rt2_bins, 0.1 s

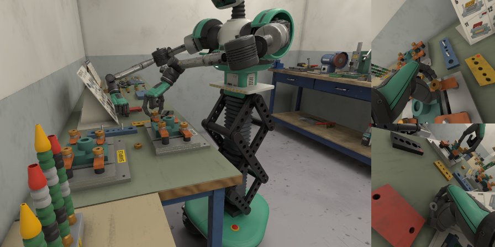R 482 -364 -5, 0 0 -100, -12 99 0, 11, tips 16 29 106, 18 64 107, 6 45 62, -10 43 56, -22 42 51. L 449 -34 99, 1 -1 -100, -100 3 -1, 33, tips 15 -23 124, 24 -71 125, 6 -71 126, -10 -40 66, -21 -39 59. Base. Camera 846 840 381, -51 -79 -33, -84 54 -1

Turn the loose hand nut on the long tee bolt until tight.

0 128 128 128 128 128 128 255 128 128 128 128 128 128 128 128 128 128 128 128 128 128 128 128 128 128 127 129 168 167 128 128 128 128 128 128 128 128 128 128 128 128 128 128 128 128 128 128
